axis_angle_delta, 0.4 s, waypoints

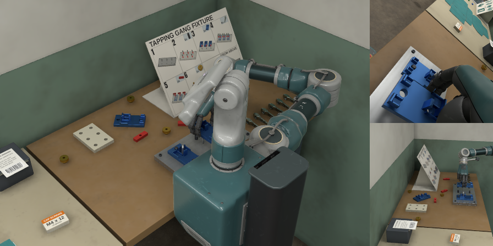R 412 -293 91, 2 1 -100, 0 100 1, 53, tips 15 11 125, 23 79 126, 7 79 126, -10 42 56, -22 41 51. Base. Camera -507 644 1159, 57 -53 -62, -68 -73 0

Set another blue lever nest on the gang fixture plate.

position: 0.2 0.2 -1.9; rotation: 0.11 0.11 -0.99 0.5; gripper: 3.8; thumb: 0.1 2.2 -0.3; index: -0.1 -0.9 -0.1; middle: 0.0 -1.1 -0.3; ring: 0.0 0.0 0.0; little: 0.0 0.0 0.0
base: 0.0 0.0 0.0
